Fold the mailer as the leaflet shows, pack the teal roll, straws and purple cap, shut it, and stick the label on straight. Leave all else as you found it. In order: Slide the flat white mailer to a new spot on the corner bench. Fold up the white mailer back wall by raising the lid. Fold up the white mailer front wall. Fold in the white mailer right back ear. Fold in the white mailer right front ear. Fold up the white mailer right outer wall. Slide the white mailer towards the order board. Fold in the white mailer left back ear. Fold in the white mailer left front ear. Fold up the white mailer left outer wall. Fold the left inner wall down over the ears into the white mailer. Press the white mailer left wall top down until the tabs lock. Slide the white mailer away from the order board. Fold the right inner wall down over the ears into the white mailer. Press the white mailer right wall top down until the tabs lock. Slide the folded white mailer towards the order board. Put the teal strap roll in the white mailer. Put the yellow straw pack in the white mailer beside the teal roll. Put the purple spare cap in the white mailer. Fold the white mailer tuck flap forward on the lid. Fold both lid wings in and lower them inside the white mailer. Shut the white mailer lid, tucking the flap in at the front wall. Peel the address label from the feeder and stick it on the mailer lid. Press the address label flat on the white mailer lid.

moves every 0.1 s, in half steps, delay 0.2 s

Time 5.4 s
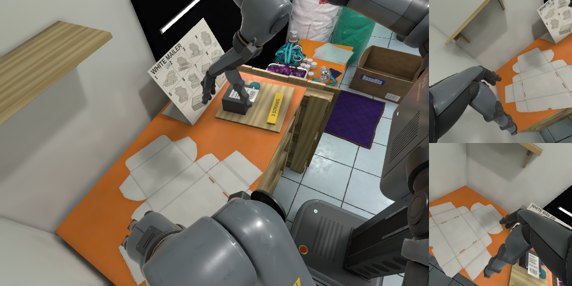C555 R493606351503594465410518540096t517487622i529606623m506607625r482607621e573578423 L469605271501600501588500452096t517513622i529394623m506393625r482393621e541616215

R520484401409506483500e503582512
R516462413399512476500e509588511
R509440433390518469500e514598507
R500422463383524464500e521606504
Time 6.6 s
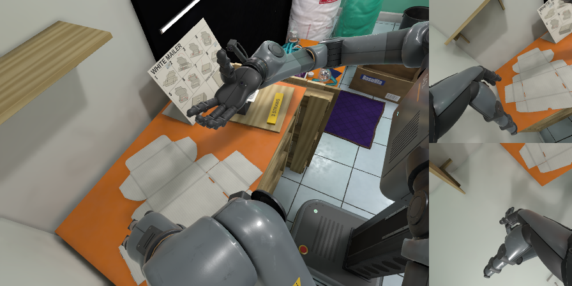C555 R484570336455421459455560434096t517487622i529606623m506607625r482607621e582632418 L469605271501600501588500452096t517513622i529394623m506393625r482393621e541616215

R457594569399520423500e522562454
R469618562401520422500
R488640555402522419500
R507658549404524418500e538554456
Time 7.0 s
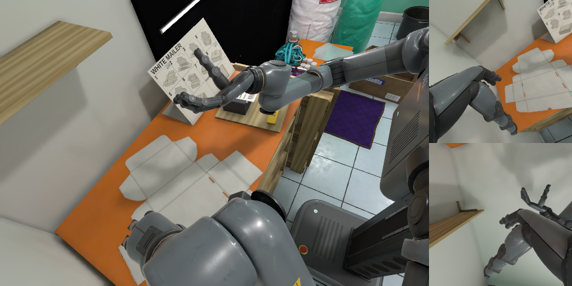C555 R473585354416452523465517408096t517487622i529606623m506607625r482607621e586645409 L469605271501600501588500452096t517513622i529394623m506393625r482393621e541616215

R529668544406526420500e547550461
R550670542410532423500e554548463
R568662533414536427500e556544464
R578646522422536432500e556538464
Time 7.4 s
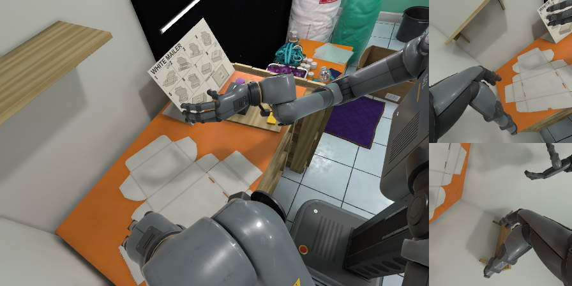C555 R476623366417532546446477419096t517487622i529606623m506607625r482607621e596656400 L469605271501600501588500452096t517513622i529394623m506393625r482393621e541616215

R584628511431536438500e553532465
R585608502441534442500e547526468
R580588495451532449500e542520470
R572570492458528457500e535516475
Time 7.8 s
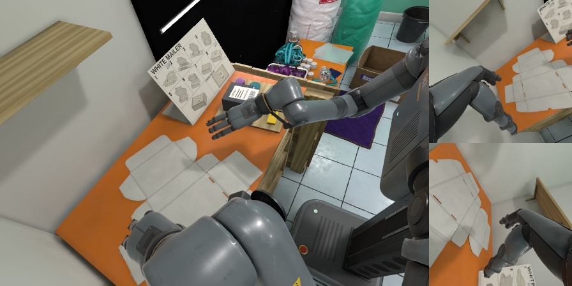C555 R495655369457586529416474453096t517487622i529606623m506607625r482607621e609664393 L469605271501600501588500452096t517513622i529394623m506393625r482393621e541616215

R562554492468522464500e530512479
R551540492477518471500e523508482
R538526493483514479500e516506487
R524516496490508487500
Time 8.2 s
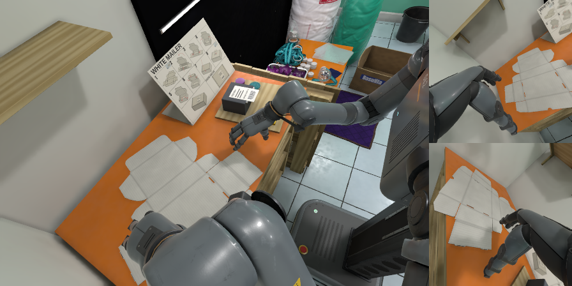C555 R511670366489599506403491475096t517487622i529606623m506607625r482607621e616666388 L469605271501600501588500452096t517513622i529394623m506393625r482393621e541615215

R510506498495502493500
hold
hold
hold
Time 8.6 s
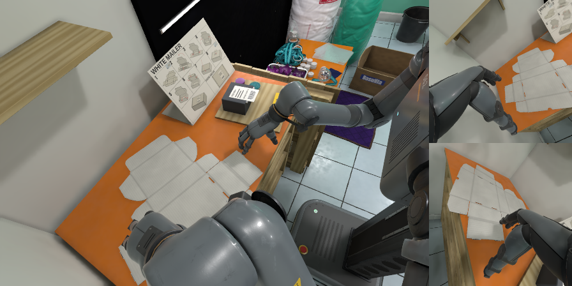C555 R515673365498600499402498481096t517487622i529606623m506607625r482607621e617667387 L469605271501600501588500452096t517513622i529394623m506393625r482393621e541616215

hold
Rt507504502i500503499m500501500
Rt537526501i501512494m500509498r500504499
Rt558556488i503527483m500525493r499513495
Rt549581467i504531477m500537483r497527485
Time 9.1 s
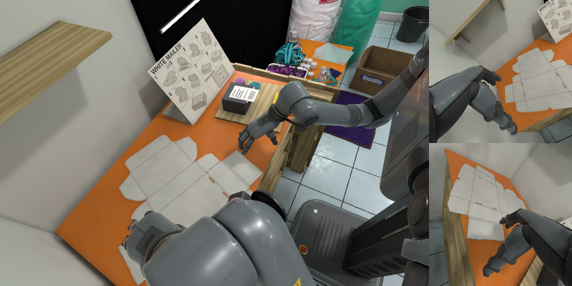C555 R515673365498600499402498481096t530494624i529610622m506610624r482608621e617667387 L469605271501600501588500452096t517513622i529394623m506393625r482393621e541616215

Rt510587454i503523481m500529484r497530480
Rt482563464m500517488
Rm500509491r499509491
Ri501504495r500504495
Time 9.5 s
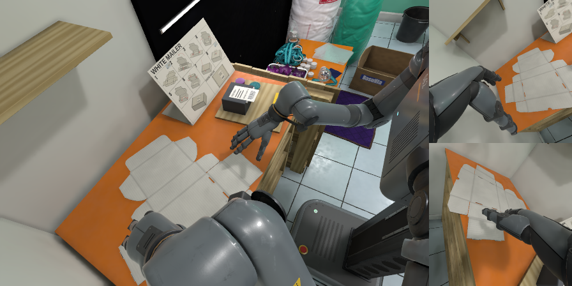C555 R515673365498600499402498481034t573592579i533637603m506648607r479640602e617667387 L469605271501600501588500452096t517513622i529394623m506393625r482393621e541616215

Rt494504498i501505493
L500502500
L497510499499506498500
L492526501500516496500
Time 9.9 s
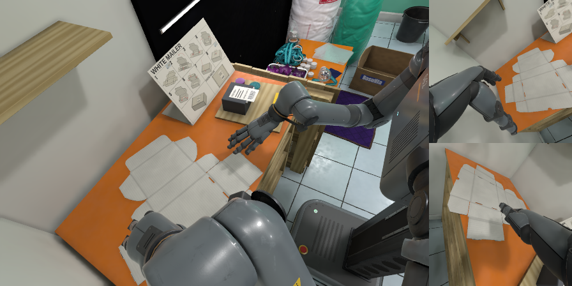C555 R515673365498600499402498481026t559603574i533639601m506652601r478644597e617667387 L469605271501600501588500452096t517513622i529394623m506393625r482393621e541616215

L486544502500524494500e497524510
Rt500499500 L483562505501532493500e495534515
L480578508504542494500e497540519
Rt499500500 L479592517507550495500e497546523
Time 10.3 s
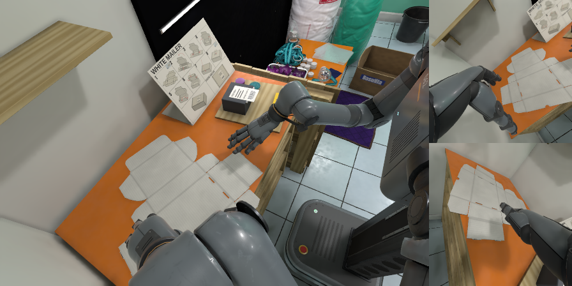C555 R515673365498600499402498481026t558603574i533640600m506653601r478644597e617667387 L466614271505600500578496438096t517513622i529394623m506393625r482393621e540620217

L480604525510554498500e496548528
L485614537513558501500e496552532
L489618546517560504500e496552536
L493620557521560509500
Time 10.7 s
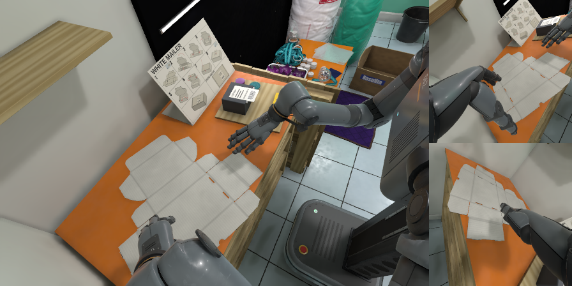C555 R515673365498600500402498481026t558603574i533640600m506653601r478644597e617667387 L462636277508600505548501412096t517513622i529394623m506393625r482393621e540630223

L499616565522556512500
L506608571523550514500
L511596573526546515500e499538539
L514584570524538516500e499532535
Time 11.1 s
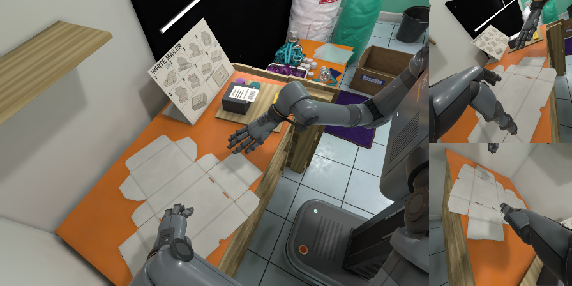C555 R515673365498600500402498481026t557603574i533640600m506653601r478644597e617667387 L462661291506598519507518402096t517513622i529394623m506393625r482393621e539641232

L514570561521530515500e501526530
L514554550518524512500e502520525
L511536537513516510500e499514520
L507520521507508506500
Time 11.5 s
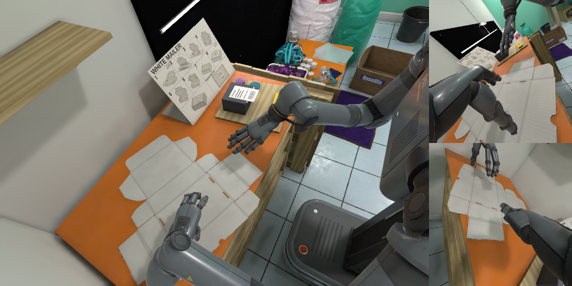C555 R515673365498600500402498481026t557603574i533640600m506653601r478644597e617667387 L465676306502594534481534408096t517513622i529394623m506393625r482393621e539647239

hold
hold
L500498500500500500500
L500500500
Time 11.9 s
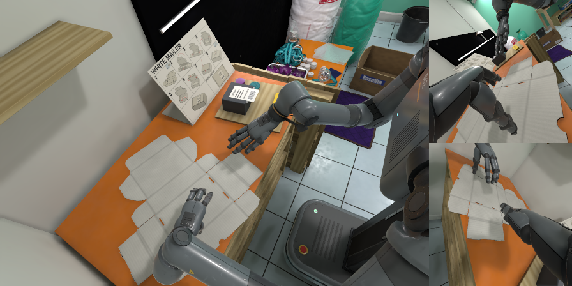C555 R515673365498600499402498481026t557603574i533640600m506653601r478644597e617667387 L466679309501593537477536410096t517513622i529394623m506393625r482393621e539648240

hold
Lt517491502i501493497m500497500
Lt548462497i502482491m500484497r499493497
Lt559432480i503471480m500472491r498480491
Lt537413460i503472478m500464482r497475487
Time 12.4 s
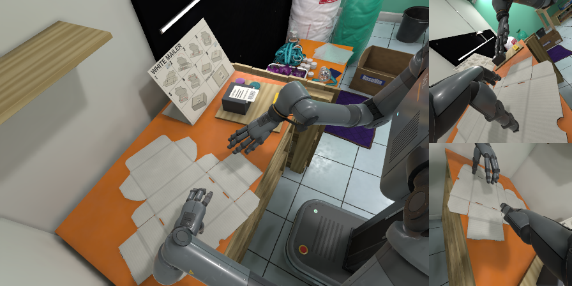C555 R515673365498600499402498481026t557603574i533640600m506653601r478644597e617667387 L466679309501593537477536410096t539501624i530386620m506387624r482391620e539648240

Lt495420455i502484485m500472481r497474482
Lt477450471i501494494r498486489
Lt479478488i500496496m500494493r499491491
Lt489493498r499495495
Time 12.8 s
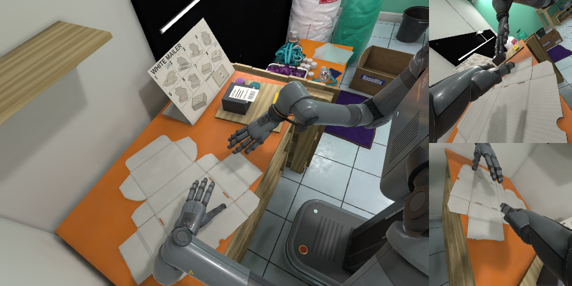C555 R515673365498600499402498481026t557603574i533640600m506653601r478644597e617667387 L466679309501593537477536410032t569404577i533360600m506350604r479361602e539648240

R501504502 L500504500t497498499
R501528502e511496526 L501532502t498499500
R500554504500502500500e521496535 L502562504
R499568507 L502576504r500500499
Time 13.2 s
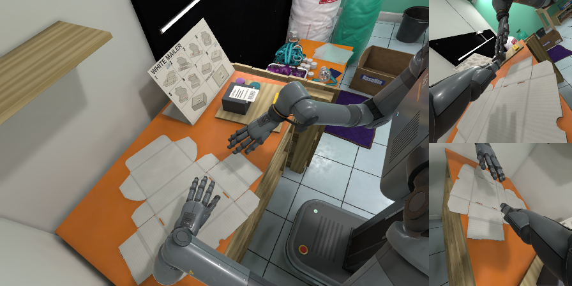C555 R515675365498600500402498481026t557603574i533640600m506653601r478644597e618667389 L466682309501593537476536410029t559397574i533357597m506347601r478356597e539648241

R499568503 L502578504500502500500
R500568500 L500578500r500500499
R500562500 L500572500
R501540502 L500544500
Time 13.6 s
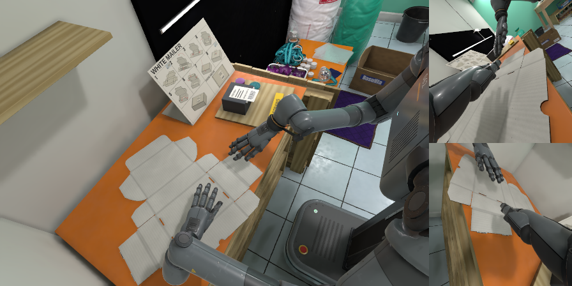C555 R515690366498600499402498482026t557603574i533640600m506653601r478644597e623667391 L466699309502593537476536410028t558397574i533357597m506347601r478356597e539651245

hold
L500500500
hold
Ri500500499
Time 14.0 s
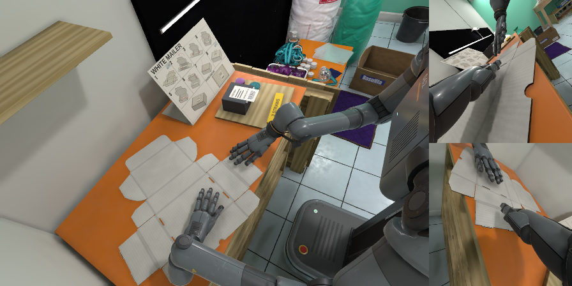C555 R515695366498600500402498482026t557603574i533640600m506653601r478644597e625667390 L467704309502593537476536410028t558397574i533357597m506347601r478356597e539652247

hold
R500506500i500500499 L500504500
R500514500i501504495 L500514500
R500522500 L500522500
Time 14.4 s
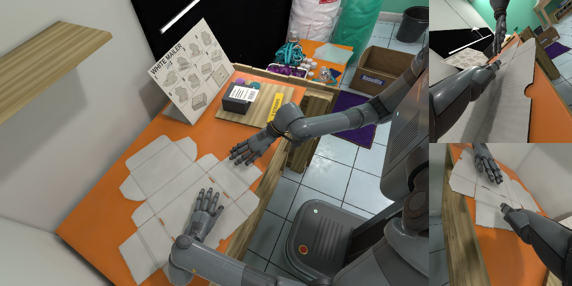C555 R515695366498600500402498482025t557603574i533638603m506653601r478644597e625667390 L466705309501593537476536410028t558397574i533357597m506347601r478356597e539652247

R500524500 L502524499
R500524500 L502524499
R499522498 L499524498
R502522499i500503496m500499502 L499520498i500503503m500501502
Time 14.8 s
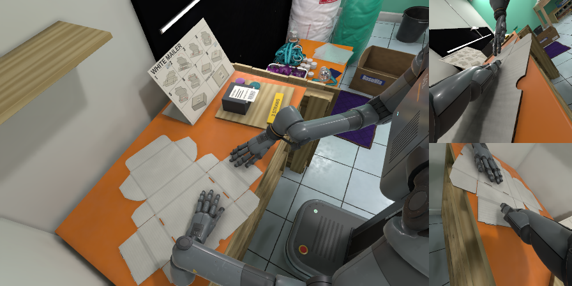C555 R515700366497600499402497482026t557603574i533640600m506653601r478644597e626667390 L467710309501593537476536410029t558397574i533356596m506347601r478356597e539653249

Ri500503496m500499502 Li500503503m500501502
Ri500502496m500499502 Li500503502
Rm500497504 Lt501500500i500502502
Ri500501496 Li500503503m500502503
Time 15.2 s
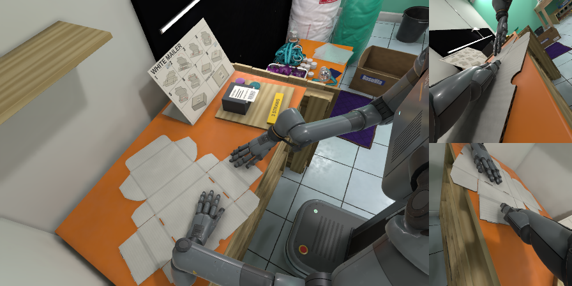C555 R515701366495600499402495482029t557603574i533642598m506655598r478644597e627667390 L467710309502592539476538411029t558397574i534356594m506346600r478356597e538653250

R501510502503496492500i500498501m500496505 L511512495494496502500t502501500i500502502
R509508505503490492500i500500498m500495505r500499501 L531510492494490502500t500501500i500502503m500503503
R519506509501484493500i500500498m500495506 L556510488496486502500t502501500i499504505m500504505
R526506511501480491500 L573510487496484502500t503501500m500504504
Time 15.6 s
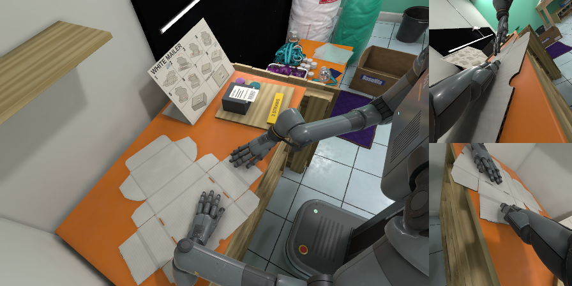C555 R515701367494600500402495479029t557603574i533642596m506656598r478644597e628667391 L469710309501592538480538409029t555396574i534355593m506345600r478356596e542654247

R529506512501480493500i500501500m500494507r500499502 L581510486494482502500t502501500
R526506511501480493500 L583512485494482502500t502501500m500506506
R526508511501480493500i500500502m500493507r500500501 L582512484494482502500t502500500m500507507
R527508513501478493500i500499502m500493508 L580514484494484502500t505501500i499504505m500503502
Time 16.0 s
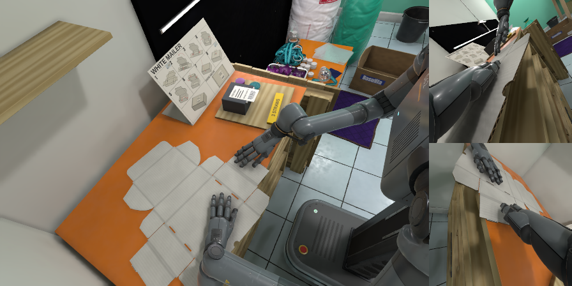C555 R521701369495600500406495466029t557603574i533644594m506655599r478644598e631665397 L484710305495592538494538408029t556397574i533356595m506347601r478356596e563658238

R527508513501480493500m500493508r500501499 L575514487494486500500t503501500m500507506
R524508512501482493500 L565512489494488500500i499504505m500502501
R517508510501486493500m500492509r500502498 L544512491494492500500t502501500m500503501
R509508505 L521512493t501500500i499504505m500502500
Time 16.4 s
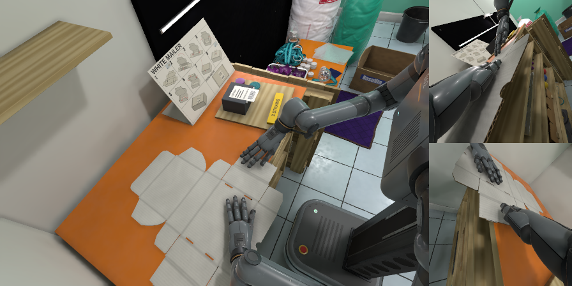C555 R526701371495600499412495453029t557603574i533643596m506655599r478645597e635663403 L498710303489592538507539408029t560398574i533357595m506347602r478356596e582657234

Rm500491510 Lt499500500i499505506m500504502
Lm500502500
Rm500490510 Lt502501500i499505506m500500498
R500510506501496493500m500490510 L511514500494500500500t499500500i499506506m500502502
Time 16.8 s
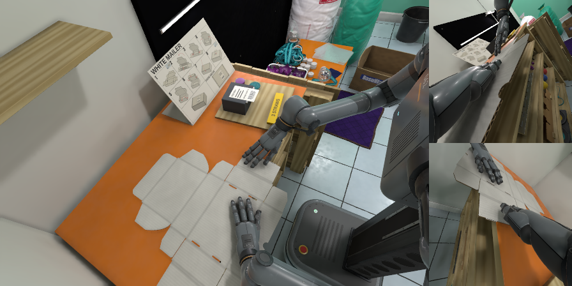C555 R527701372495600499413495450029t557603574i533643596m506654600r478645597e635662405 L500710302489592538509539408029t559397574i533356595m506347600r478356596e585656233

R498512516501488493500 L525516503494492500500m500502503
R497514519501488493500m500490511 L529516503494490500500t501501500m500502504
Lt499500500i499507508
L509514501t501501500m500503504r500500501
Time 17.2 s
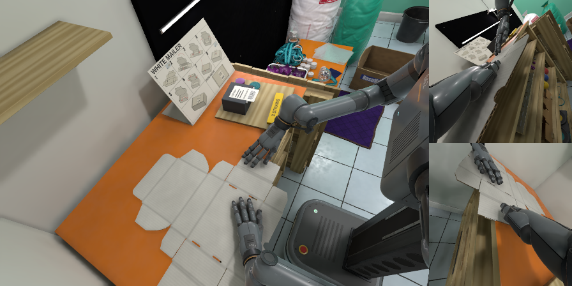C555 R526701373495600498417495445029t557603574i533643596m506654600r478645597e634661408 L503710302487592537515539409029t557397574i534356594m506347599r478356596e590656234

Lt502501500m500503504
Li499508509m500503505
R495494509505500491500m500489511 L504510500t503501500m500504505
R481460517506498493500 L504502500m500503504
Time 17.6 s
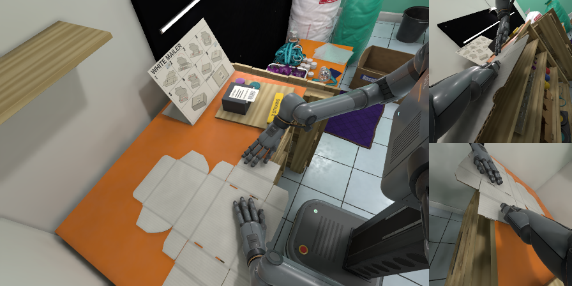C555 R526701374495600497417494444029t557603574i533643596m506654600r478645597e634661408 L504710302487592538515539409029t556397574i534356595m506346600r478355597e591655234

R456448529505494496500m500490510 L500500500492506501500t502500501i499508508m500504504
R430460540504490498500m500499500 L496502500492508501500t499499501
R418478547504486500500m500507493 L492504497494508500500t499499500i499507507
R412486549504486500500m500509491 L491506495494508500500i499506506m500501502
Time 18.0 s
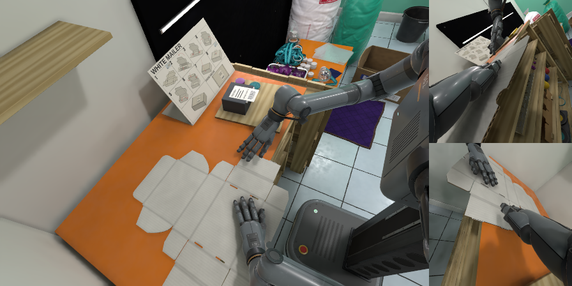C555 R518693380497600500420497440023t557603574i533643596m506644611r478645597e623658413 L503709303487592537513538408027t559397574i533358598m506349603r478356597e590655233

R411488547503486503500 L489506494494508500500t501500500
R413486547503486503500 L489506494496506500500i499505506
R413490547503486503500 L489506494496506500500m500501501
R413494547504486505500 L487508495496506500500t498499500i499505505
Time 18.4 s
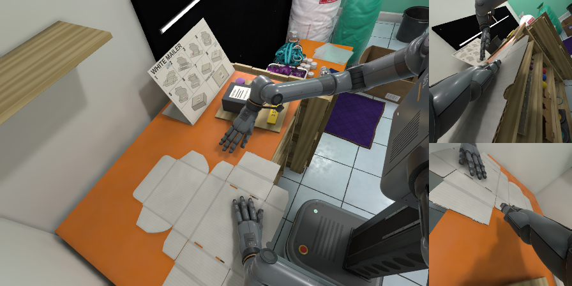C555 R499690390495600502427498432028t557603574i533643596m506652602r478645597e605650417 L501709302489592537508538408028t560397574i533358597m506348603r478356597e586655233

R419514535503488503500 L487512495496504500500t499500500
R429548516503492501500 L491518495i499505505m500501501
R451554503 L492520497500500504500i499506506m500501501
R480532498501500502500 L489520500505500517500
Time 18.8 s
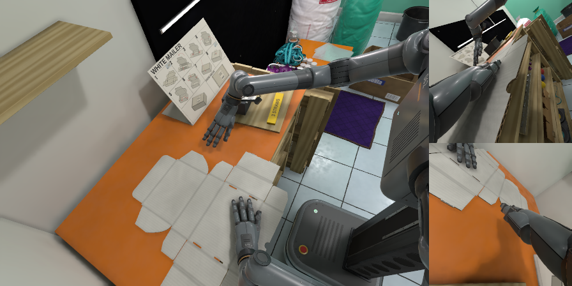C555 R482693397494600504434499425028t557603574i533643596m506652602r478645597e587642413 L500710302489592537504538408029t558397574i533356595m506347601r478356597e583656233

L486520502509498527500t499499500i499507508
L486520503510498530500
L484518504512498530500i499508508m500503503
L483518505512498530500i499508508
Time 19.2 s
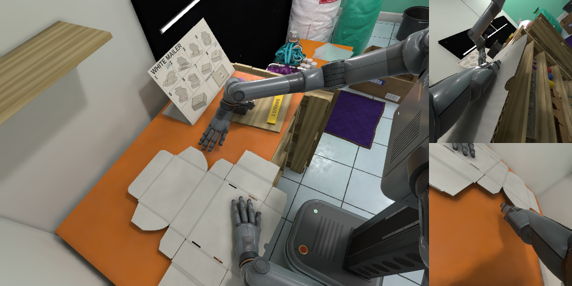C555 R480697397493600504434498425028t557603574i533643596m506652602r478645597e584642411 L497711303475585547496547412029t558396574i533356595m506347601r478356597e586658236

L481516506511498532500t500500501i499508508
L480514504511496532500t501501501
R485504491500498504500 L482514503508496525500i499508509m500502503
R467508472498492512500 Lt499500500m500503503
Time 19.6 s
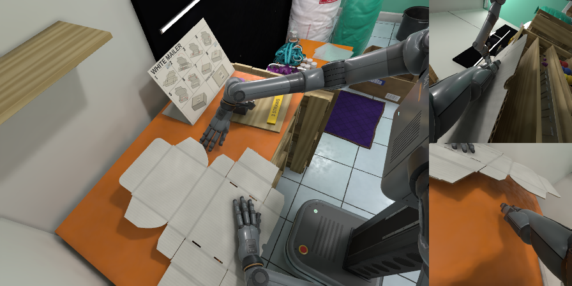C555 R479697397493600504434498425028t557603574i533643596m506652602r478645597e584642411 L494711305457570557484557419028t558397574i533357595m506347601r478356597e588661242

R453510459496486517500 Lt501500500m500503503
R449510456495484519500 Lt501500500i499509509
R451502460496484521500 Lt500500501m500503504
R455490464499482524500
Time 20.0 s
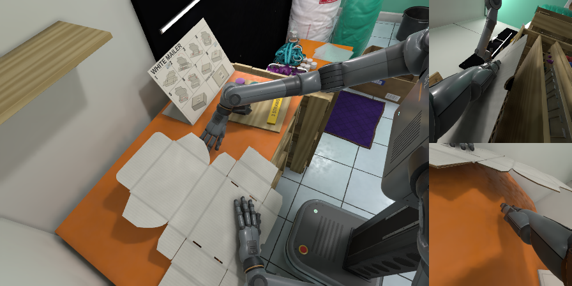C555 R471698390481598501441489420028t557603574i533643596m506652602r478645597e579640406 L494712305454566560481558421028t558397574i533357596m506347601r478356597e588662244

R457478470500480526500 Lt502501500
R458476472498480527500 Lt501500500
R467482479498484520500 L494512496491494493500i499509509
R483492490 L500510494483496479500m500502503
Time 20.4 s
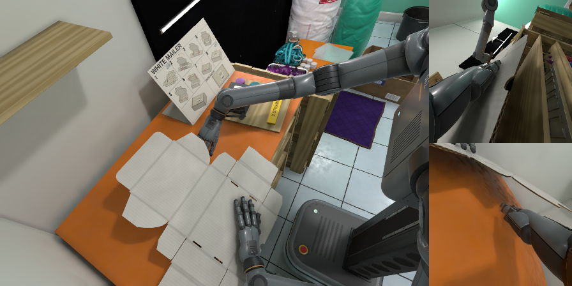C555 R462694382463593496456479413028t557603574i533643596m506652602r478645597e573637401 L494711305454566560481558421028t558397574i533357596m506347602r478356597e588662244

L503508492475496471500t502501500
L505508491474496469500t501500500m500503503
L507508491476496467500m500506506
L507506491475496465500t499500500i499510510m500505505
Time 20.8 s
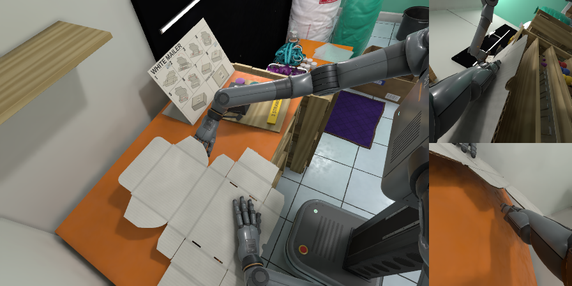C555 R460693381460591494460477411028t557603574i533643596m506652602r478645597e571636400 L496711304467579552491552415029t559397574i533357595m506346601r478356597e587659239

Rm500501499 L509506490475496465500m500504504
L510508492476496467500
L511516495481492465500
L515522500489488463500m500506506
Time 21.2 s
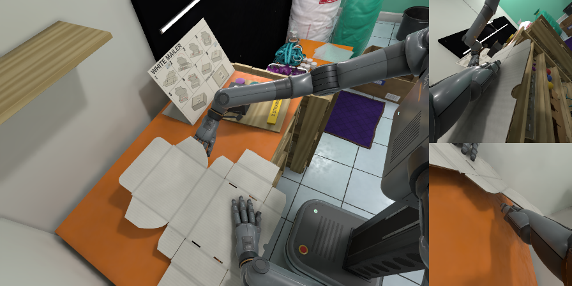C555 R460693381460591494460477411028t557603574i533643596m506653601r478645597e572636400 L499710302487590542502542409029t558397574i533357596m506345598r478353594e583656233

L514526503492488469500m500506507r500504504
Lm500506507r501506506
Li499509509m500508509
Lm500506508r501508509
